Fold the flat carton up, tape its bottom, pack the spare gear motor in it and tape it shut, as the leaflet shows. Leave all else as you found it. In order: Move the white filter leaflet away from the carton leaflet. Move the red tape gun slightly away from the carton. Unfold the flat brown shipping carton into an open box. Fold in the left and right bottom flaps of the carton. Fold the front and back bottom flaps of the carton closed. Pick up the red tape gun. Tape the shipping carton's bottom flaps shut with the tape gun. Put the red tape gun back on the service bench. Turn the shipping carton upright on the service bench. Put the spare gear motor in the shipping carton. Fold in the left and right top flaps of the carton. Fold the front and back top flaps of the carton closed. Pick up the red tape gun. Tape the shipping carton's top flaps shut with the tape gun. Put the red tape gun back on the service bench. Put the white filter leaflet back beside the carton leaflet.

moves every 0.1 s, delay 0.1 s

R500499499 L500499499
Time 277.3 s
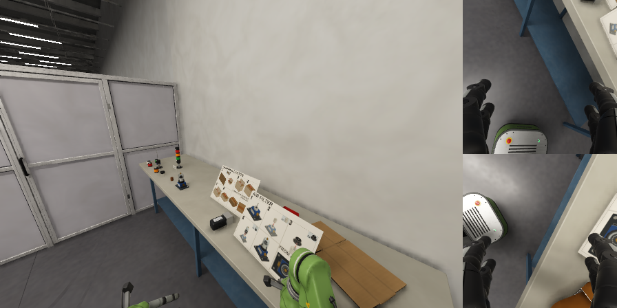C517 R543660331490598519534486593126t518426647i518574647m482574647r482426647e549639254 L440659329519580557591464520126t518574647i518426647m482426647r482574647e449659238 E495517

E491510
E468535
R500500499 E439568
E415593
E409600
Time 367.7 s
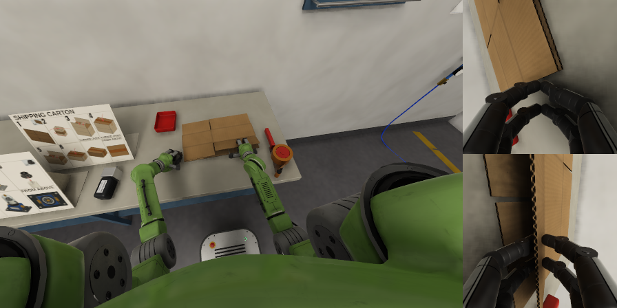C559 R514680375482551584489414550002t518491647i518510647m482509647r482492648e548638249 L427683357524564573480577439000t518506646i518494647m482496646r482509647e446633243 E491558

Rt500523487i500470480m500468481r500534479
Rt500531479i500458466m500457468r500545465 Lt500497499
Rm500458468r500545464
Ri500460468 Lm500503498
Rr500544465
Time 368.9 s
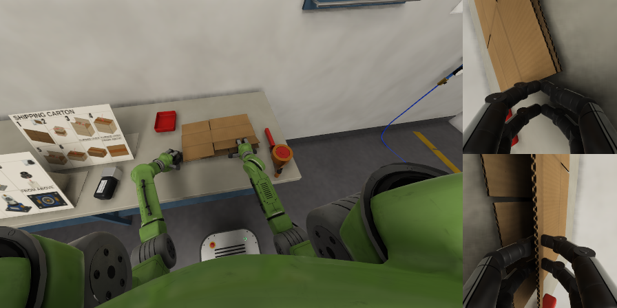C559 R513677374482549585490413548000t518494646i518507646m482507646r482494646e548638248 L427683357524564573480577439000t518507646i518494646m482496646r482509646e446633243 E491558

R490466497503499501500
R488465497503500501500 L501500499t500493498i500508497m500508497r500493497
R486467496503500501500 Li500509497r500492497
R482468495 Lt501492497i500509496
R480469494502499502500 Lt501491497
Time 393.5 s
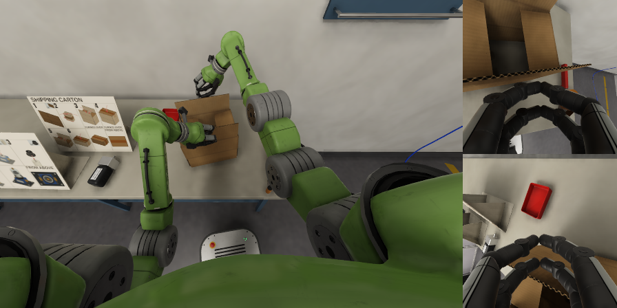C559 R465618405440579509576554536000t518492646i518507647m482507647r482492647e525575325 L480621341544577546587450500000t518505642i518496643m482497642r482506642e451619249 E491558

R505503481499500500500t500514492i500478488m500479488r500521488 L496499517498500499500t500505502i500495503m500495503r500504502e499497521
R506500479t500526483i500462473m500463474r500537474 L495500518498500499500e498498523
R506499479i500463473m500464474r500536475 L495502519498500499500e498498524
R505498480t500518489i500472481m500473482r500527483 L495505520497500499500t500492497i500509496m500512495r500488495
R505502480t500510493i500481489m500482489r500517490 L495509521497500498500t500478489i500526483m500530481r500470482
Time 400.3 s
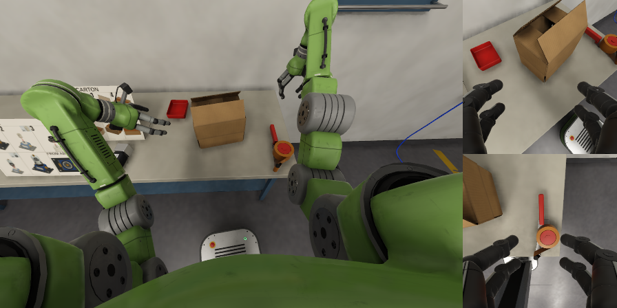C558 R564604389500600500600500506056t518464647i518536647m482536647r482464647e558567318 L431605349538576553581500442100t518558646i518442646m482441647r482559647e436608267 E491558

hold
hold
hold
hold
hold
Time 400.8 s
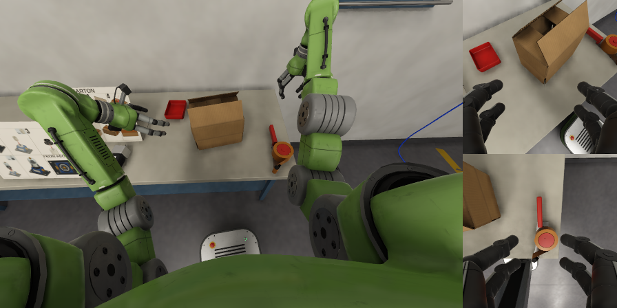C559 R563605387500600500600500506056t518464647i518536647m482536647r482464647e555566314 L429605347537577552581500442100t518558646i518442646m482441647r482559647e434608263 E491558

hold
hold
hold
hold
hold
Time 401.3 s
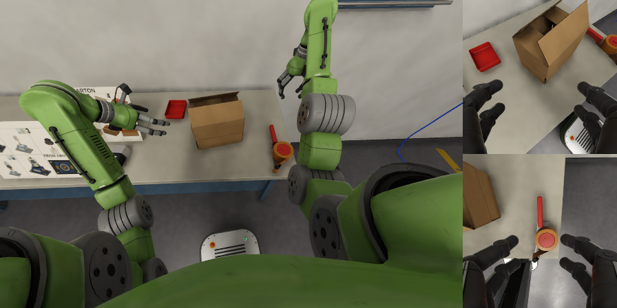C559 R563605387500600500600500506056t518464647i518536647m482536647r482464647e555566313 L430605347537577552581500442100t518558646i518442646m482441647r482559647e433608263 E491558

hold
hold
R500508500
R500519500e500521502 Le500499502
R500534499
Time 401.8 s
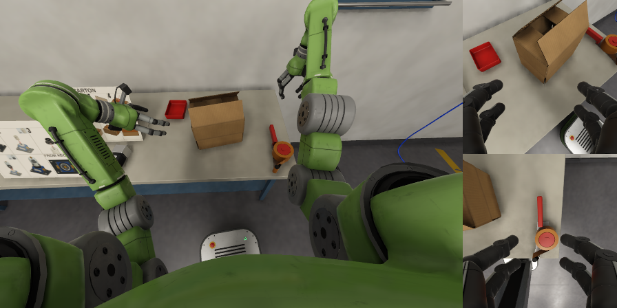C559 R563607387500600500600500506056t518464647i518536647m482536647r482464647e555570314 L430605347538577552581500442100t518558646i518442646m482441647r482559647e434608264 E491558

R500545498
R500552498
R500556498
R500557498
R500557499
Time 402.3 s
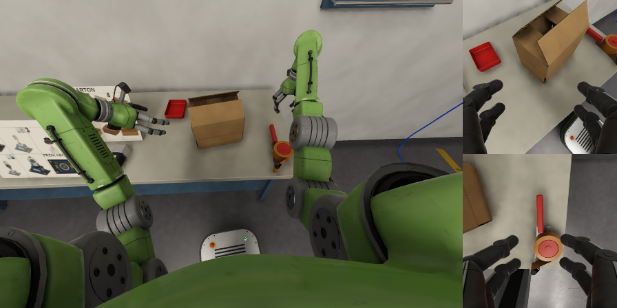C559 R563628387500600499600500506056t518464647i518536647m482536647r482464647e555585313 L430604347538577552581500442100t518558646i518442646m482441647r482559647e434607264 E491558

R500556499
R499555499
R500551499
R500545498
R500532499
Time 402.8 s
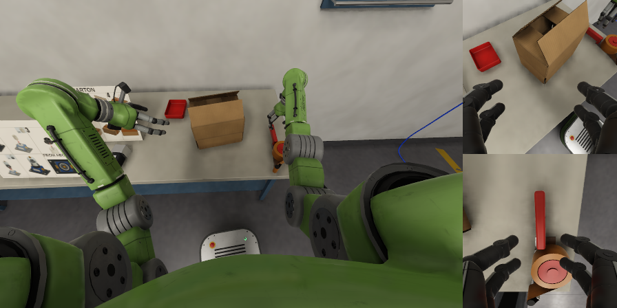C559 R563657387500600499600500506056t518464647i518536647m482536647r482464647e555601311 L430604347538577552581500442100t518558646i518442646m482441647r482559647e434607264 E491558

R499519499
R499508499
hold
R500499499
hold
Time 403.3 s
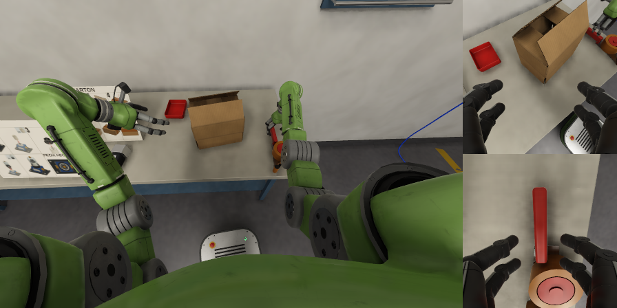C559 R563667387500600500600500506056t518464647i518536647m482536647r482464647e555606310 L430604347538577552581500442100t518558646i518442646m482441647r482559647e434607264 E491558

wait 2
R501502499e500495501
R501506500t500503500i500497500m500497500r500503500
R501511500t500505500i500495500m500495500r500505500
R501516500t500505500i500495500m500495500r500505500
R501518499t500505500i500495500m500495500r500505500
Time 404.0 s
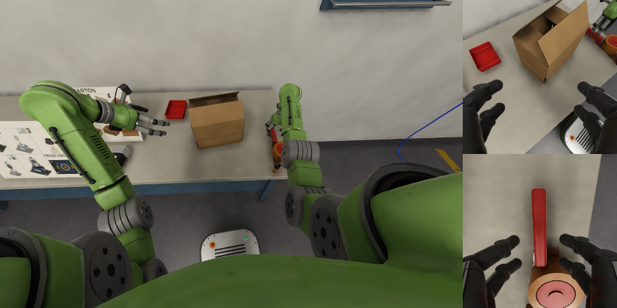C559 R564671388500600500600500506051t518466647i518534647m482534647r482466647e555606311 L430605347537577552581500442100t518558646i518442646m482441647r482559647e434608263 E491558

R501517499t500505500i500495500m500495500r500505500
R500516499t500505500i500495500m500495500r500505500
R500514499t500505500i500495500m500495500r500505500
R500511498t500505500i500495500m500495500r500505500
R500506499t500505500i500495500m500495500r500505500
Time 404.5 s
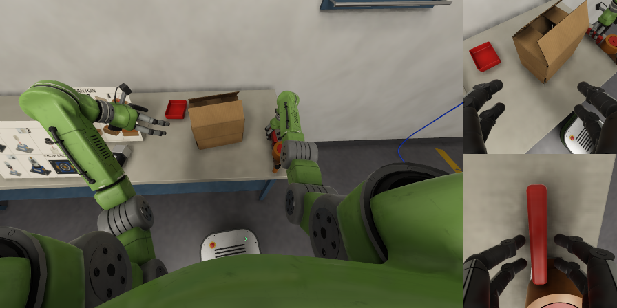C559 R564681388500600499600500506034t518475647i518526647m482526647r482474647e555609312 L430605347538577552581500442100t518558646i518442646m482441647r482559647e434608263 E491558

R500502499t500505500i500495500m500495500r500505500
Rt500505500i500495500m500495500r500505500
Rt500505500i500495500m500495500r500505500
Rt500501500i500495500m500495500r500505500
Rt500499500i500495500m500495500r500505500
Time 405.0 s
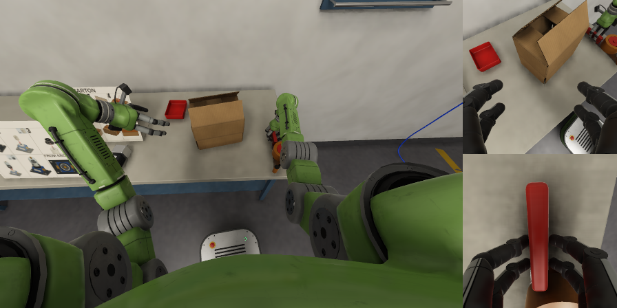C559 R564682388500600500600500506021t518482647i518519647m482519647r482481647e555609312 L430605347538577552581500442100t518558646i518442646m482441647r482559647e434608263 E491558

Rt500501500i500499500m500499500r500501500
Rt500515495i500481492m500481492r500519492
Rt500528487i500464479m500465480r500536479
Rt500535479i500454467m500455468r500547467
Rt500533479r500545468
Rt500532480r500544469
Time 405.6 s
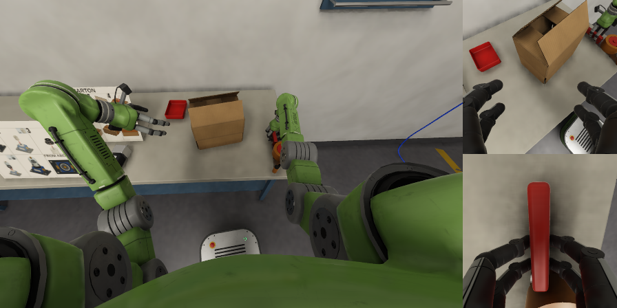C559 R564682388500600500600500506015t518485646i518516646m482516646r482485646e555609311 L430605347538577552581500442100t518558646i518442646m482441647r482559647e434608263 E491558

hold
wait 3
R499498498
hold
hold
hold
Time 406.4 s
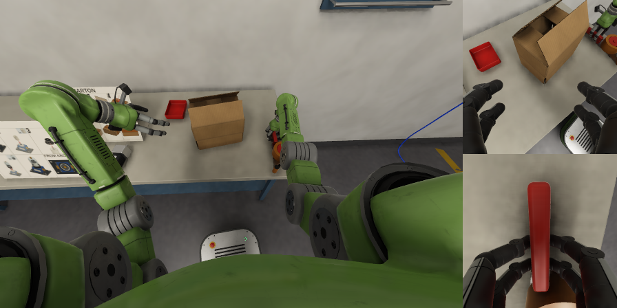C559 R564682388500600500600500506015t518485646i518516646m482516646r482485646e555609311 L430605347538577552581500442100t518558646i518442646m482441647r482559647e434608263 E491558

R500495498
R500489498
R500480499
R500471499
R500460499
R500452498
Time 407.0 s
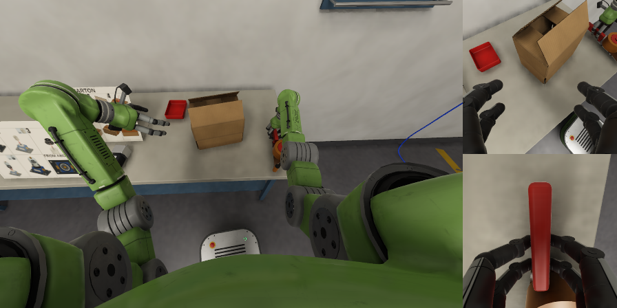C559 R564675388500600501600500506015t518486645i518516646m482516646r482485646e555608310 L430605347537577552581500442100t518558646i518442646m482441647r482559647e434608263 E491558

R500447500500500500500e500479504
R501450501501501501500e502481503
R503458505505503504500
R506468508508505508500
R508477509510506510500
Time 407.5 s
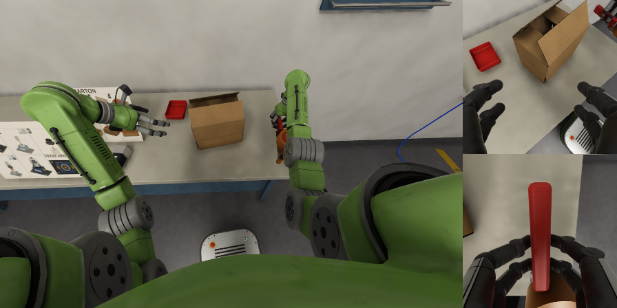C559 R564653389497600506600503504015t518486645i518516646m482516646r482485646e556601309 L430606347537577552581500442100t518558646i518442646m482441647r482559647e434608263 E491558

R509481511512507511500
R509483512514507511500
R508483512514507511500
R508482511514507510500
R508482511514508511500
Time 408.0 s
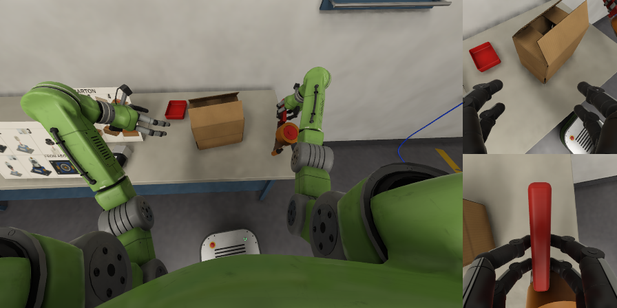C559 R568644396481593530597522495015t518486645i518516646m482516646r482485646e561603304 L430606347537577552581500442100t518558646i518442646m482441647r482559647e434608263 E491558

R508483512513508511500
R507484512513507511500t500531482m500455468r500543470
R507483512514507511500
R508484511514507511500
R508483511514507511500
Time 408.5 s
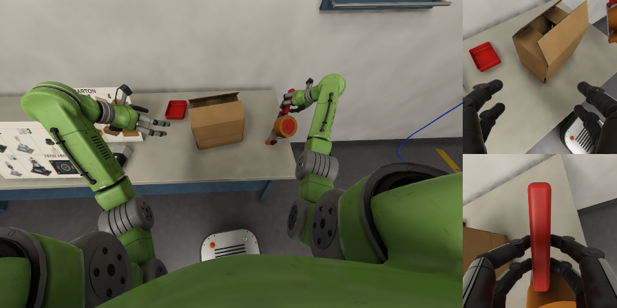C559 R572635404469577556590542491015t518485645i518516646m482516646r482485646e565608299 L430606347538577552581500442100t518558646i518442646m482441647r482559647e434608263 E491558

R507484511514508511500
R506483512514508511500
R507484512514507511500
R507483512514507511500
R507484512514507512500
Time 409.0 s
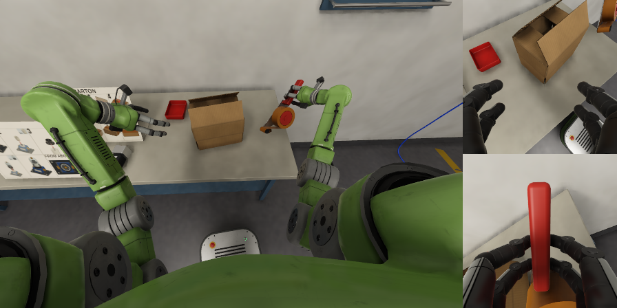C559 R576627412465553577579561494015t518485645i518516646m482516646r482485646e567613295 L430606347537577552581500442100t518558646i518442646m482441647r482559647e434608263 E491558

R506484512515508512500
R506485512515508511500
R506484512514507511500
R505483513514507512500
R505484513514507512500
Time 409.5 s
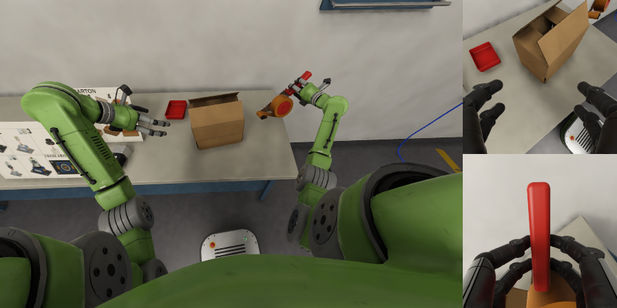C559 R580619419469525592565576502015t518485645i518516646m482516646r482485646e567618293 L430606347537577552581500442100t518558646i518442646m482441647r482559647e434608263 E491558

R504485511513507510500
R504488508510505508500
R502491505507504506500
hold
R499497499
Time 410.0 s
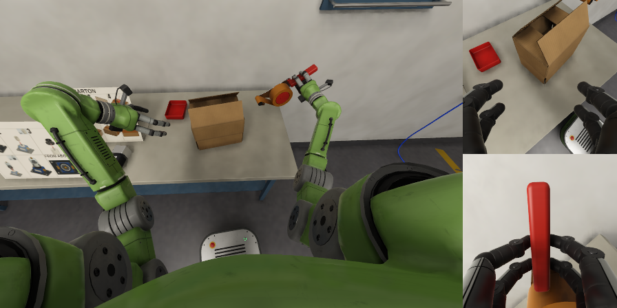C559 R583612425476501597554583512015t518485645i518516646m482516646r482486645e567621294 L430606347537577552581500442100t518558646i518442646m482441647r482559647e434608263 E491558

R499498498500500501500
hold
Ri500454467r500542471 E501498
E507483
E517460
E524442
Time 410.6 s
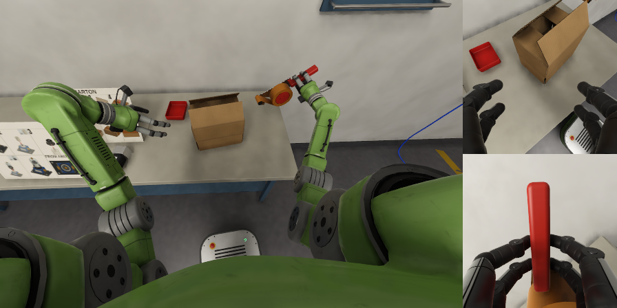C558 R584612425478500597553584512015t518485645i518516646m482516646r482486645e567621293 L430606347538577552581500441100t518558646i518442646m482441647r482559647e434609263 E491558

R499497498500500502500 E524443
hold
hold
hold
hold
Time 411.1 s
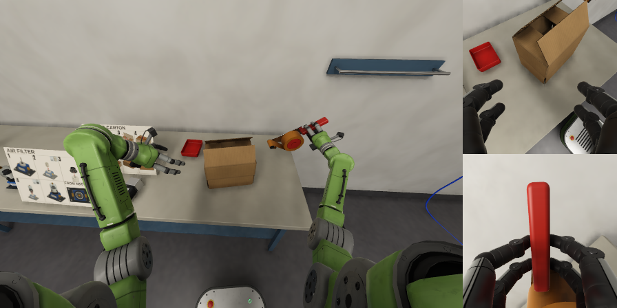C545 R603617413487500599553584507015t518485645i518516646m482516646r482486645e573626283 L442611351543577548575500434100t518558646i518442646m482441647r482559647e438614267 E497544

hold
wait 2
R497504498 L505499504t500505500i500495500m500496500r500504500
R494511497 L512500511t500511500i500489500m500490500r500510500
R490520496500500503500 L522501523500499500500t500512501i500485500m500485500r500515500
R487525496 L531501532500498500500
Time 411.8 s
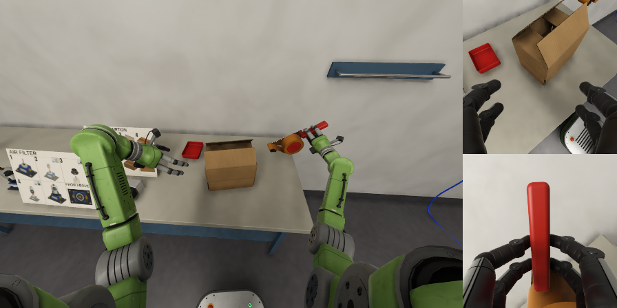C544 R602620412488500599553584507015t518485645i518516646m482516646r482486645e572627283 L445611353543577548575500433110t518564646i518437646m482437647r482563647e438614269 E497544

R488523496500500503500 L536501537501498500500t500506500
R492516497 L538501538501498500500
R496506497500499502500 L539500539501498500500
L539500539501498500500
R499497498r500542472 L539500539502498500500
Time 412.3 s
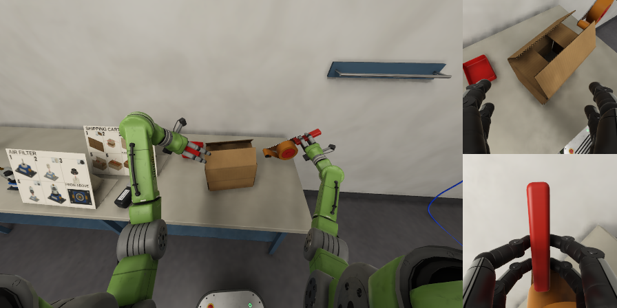C544 R598630411487500599551586507015t518485645i518516646m482516646r482486645e569632280 L463612372541577548576499436126t518574647i518426646m482426647r482574647e445612282 E497544

Re501498502 L538501538502497500500e519494529
L537501537
L535500535501498500500
L527499527
L517499517
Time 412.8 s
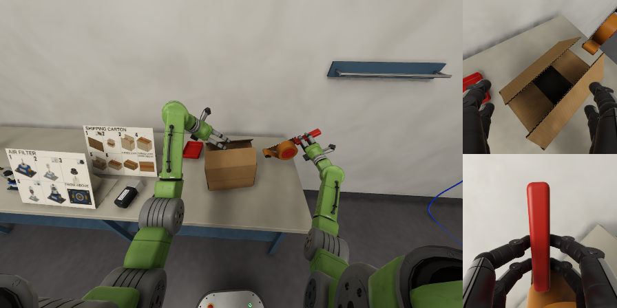C544 R597630411487500599551586507015t518485645i518516646m482516646r482486646e569631279 L484613394539578549578499438126t518574647i518426646m482426647r482574647e455604298 E497544

L507499507502499499500
hold
hold
hold
L499500499
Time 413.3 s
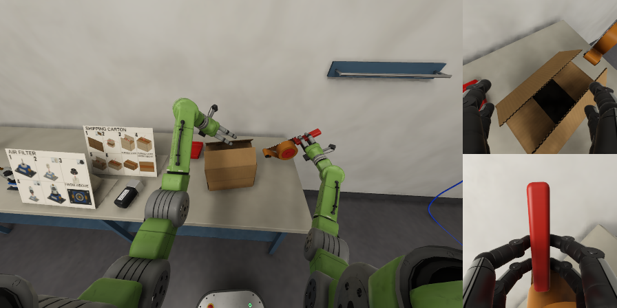C544 R597629411487500599551586507015t518485645i518516646m482516646r482486646e569631280 L487613398540577551579500439126t518575647i518426646m482426647r482574647e456604299 E497544

hold
R498498499 L499502498
R496497498 L498505496
R492497497 L497511495t500497501i500505502m500505501r500496501
R488497496 L496519495t500493502i500511503m500511503r500489503
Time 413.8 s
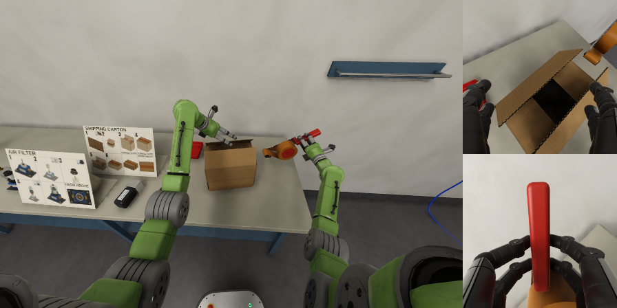C545 R597630411487500599551586507015t518485645i518516646m482516646r482486646e569631279 L487615397539577551579500439126t518574647i518426646m482426647r482574647e456605298 E497544

R485498496 L496524496t500495500i500505500m500504500r500495500
R484497497 L496524498t500492499i500507499m500506499r500493499
R486498498 L497520499t500492500i500503500m500502500r500497500
R490498498 L496517499t500488503i500519503m500519503r500481503
R494499498 L496515498t500497502i500509502m500509502r500490503
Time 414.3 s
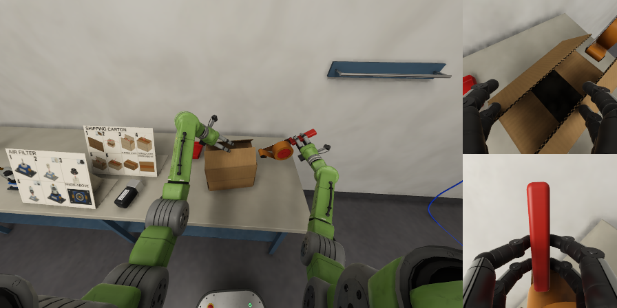C544 R591629410487500599551586507015t518485645i518516646m482516646r482486646e566632277 L486625397540576551579500439111t518564647i518436647m482435648r482565647e456611295 E497544

R497498498 L496515498t500499500i500505500m500506500r500493501
L495515499t500500499i500500499m500503499r500496500
Rm500454467r499541473 L495516499t500497499i500503499m500505499r500493499
L495517499t500494500i500507500m500508500r500489500
L495518499t500492499i500510499m500510499r500486499
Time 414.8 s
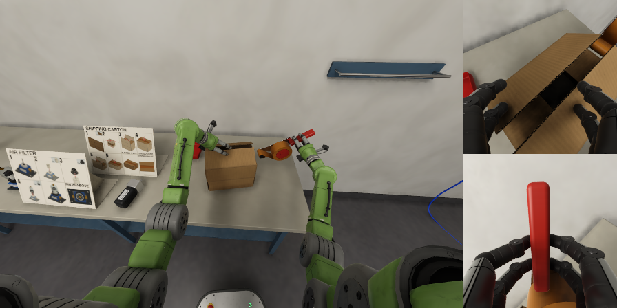C544 R589629410487500599550586507015t518485645i518516646m482516646r482486646e565633277 L485632397540576551579500439095t518558648i518447649m482446649r482558648e454615294 E497544

L495519500t500490499i500511499m500512499r500484500
L496519500t500505498i500490498m500491498r500504498
L497517499m500487498r500507499
L497515499m500484498r500508499
L497513499i500494499m500487498r500508499
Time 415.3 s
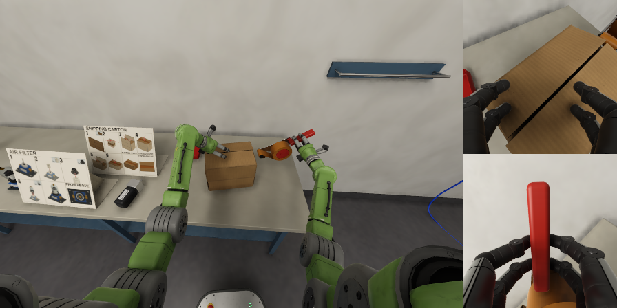C544 R589629410487500599551586507015t518485645i518516646m482516646r482485646e565633278 L483638398540576551579500439092t518555647i518448647m482448647r482554647e454617293 E497544

L498510498r500507499
Li500499500
Lm500496500r500506500
hold
Lm500499500
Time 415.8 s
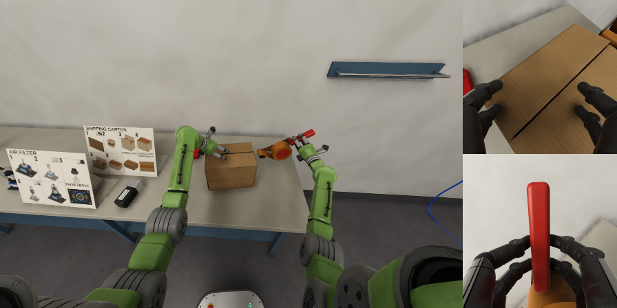C544 R589629410487500599550586507015t518485645i518516646m482516646r482485646e565633278 L483639398540576552579500439100t518558646i518442647m482438645r482559646e454618293 E497544

Lm500500501
R498499500 Lr500503500
Lm500501501
R498498500 Lm500501501r500502500
R498498500 Lm500502501
Lm500503501r500501500
R498499499
R495498497500501501500 Lm500504501
R492498494 Lm500505501r500500499
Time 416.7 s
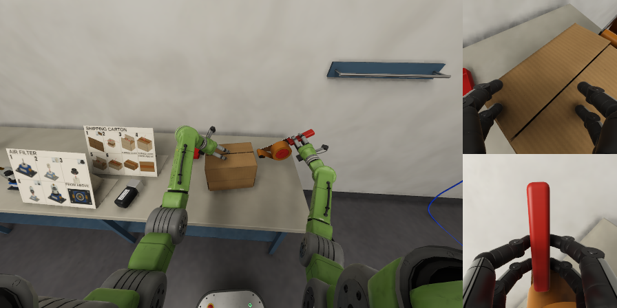C544 R589630410487500599551586507015t518485645i518516646m482516646r482485646e565633278 L483639398539576552579501439100t518558646i518442647m482439646r482560646e454618293 E497544

R486498492500501501500 L500507498499501500500r500499500
R483499491500501500500 L500507497499502500500m500506501
R482498493
R483499496 Lm500507501r500498501
R486498498m499453466r499540474 Lm500508501
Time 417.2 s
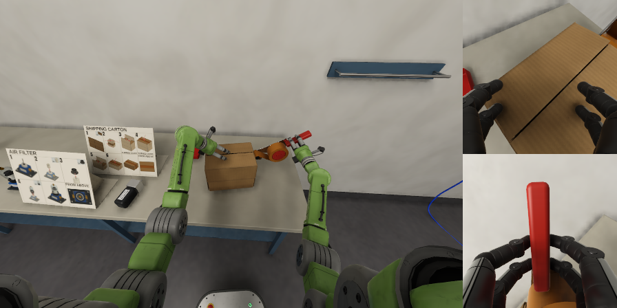C544 R583629407489500599551586506015t518485646i518516646m482517646r482486645e561634273 L483639398540576551579501438100t518558646i518442647m482439646r482560646e454618293 E497544

R488500499t501532481i499455467m499452466r499538476 Lr500498501
R491498499 Lm500510502r500498501
R493495499
R494491499500500502500 Lm500511502
R494488499500500501500t502532481i499455467m499451465r499536476e499500501 Lm500511502e500500500
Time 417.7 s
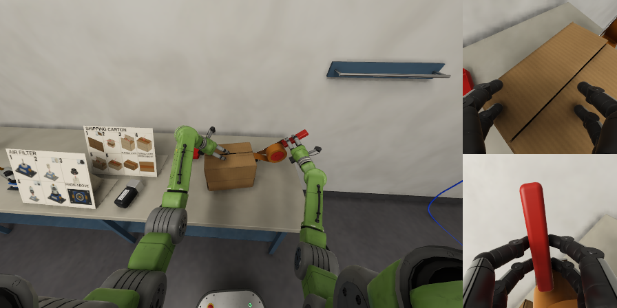C544 R579629407489500599553585506015t517484646i518515646m482519646r482488645e560634272 L483639398539576551578501438100t518558646i518442647m482439646r482558647e453618293 E497544

R494485499500500500500i499455467m499451465r499536477 Lm500511502
R494484499500499501500 Lm500511502
R494483499500499500500 Lm500512502
R493482499500499499500 Lr500498500
R491478499500500496500
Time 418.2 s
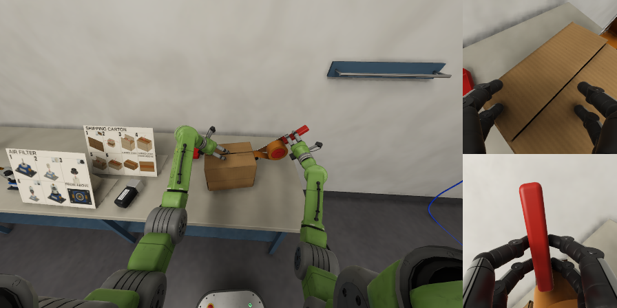C544 R578622406490500599558581506015t518484646i518515646m482519646r482488645e559633272 L483639398539576551578501438100t518558646i518442647m482440646r482559647e453617293 E497544

R488474499501500493500 Lm500512501
R484470498502499490500 Lm500513501r500498501
R482471497502499487500
R479472497502500485500i499455467m499452465r499537476
R477473497502500484500i499455467m499452464r499539475
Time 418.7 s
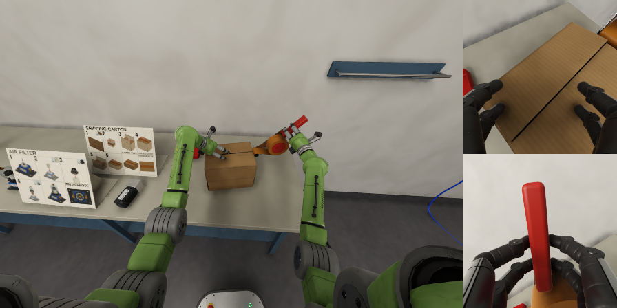C544 R573610406489500599572569508015t518485645i518516646m482517646r482486646e558630272 L483639398540576551578501438100t518558646i518442647m482443646r482558646e454617293 E497544

R474475497502500483500 Lm500510502
R472477496502500482500i499455467m499453466r499539475 Lm500509502
R469480496502500482500 Lr500497501
R468483496502499483500i499455467m499452465r499539475
R469485496502499485500 Lm500508501
